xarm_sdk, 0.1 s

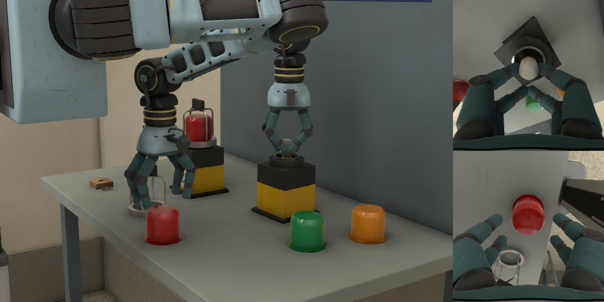R 247 -26 88, 0 1 -100, -100 -9 0, 68, tips 19 -43 131, 19 42 131, -19 42 131, -19 -42 131. L 525 -41 148, 0 0 -100, 86 -51 0, 19, tips 19 17 131, 19 -17 131, -19 -7 127, -19 5 127. Base. Camera -269 -1104 453, 51 83 -23, 85 -52 0
right.set_servo_cartesian([246.6, -25.9, 87.7, -179.9, 0.4, -84.7])
right.set_gripper_position(519)
right.move_thumb(18.6, -42.7, 130.7)
right.move_index(18.6, 41.8, 131.3)
right.move_middle(-18.6, 41.8, 131.3)
right.move_ring(-18.6, -42.2, 131.3)
left.set_servo_cartesian([524.6, -40.6, 147.8, 180.0, -0.3, 59.1])
left.set_gripper_position(143)
left.move_thumb(18.9, 17.5, 130.7)
left.move_index(18.6, -17.4, 130.9)
left.move_middle(-18.6, -6.6, 127.3)
left.move_ring(-18.6, 4.6, 127.4)
base.move(0.0, 0.0, 0.0)

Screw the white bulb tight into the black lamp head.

right.set_servo_cartesian([246.6, -25.8, 87.7, -179.9, 0.3, -84.7])
right.set_gripper_position(525)
right.move_thumb(18.6, -43.4, 130.7)
right.move_index(18.6, 42.7, 131.3)
right.move_middle(-18.6, 42.5, 131.3)
right.move_ring(-18.6, -42.3, 131.3)
left.set_servo_cartesian([516.3, -30.5, 148.1, 180.0, -0.2, 19.9])
left.set_gripper_position(29)
left.move_thumb(18.8, 1.5, 124.8)
left.move_index(18.6, 4.8, 121.1)
left.move_middle(-18.6, 4.7, 121.4)
left.move_ring(-18.6, -6.6, 120.6)
base.move(-0.1, 0.0, 0.0)
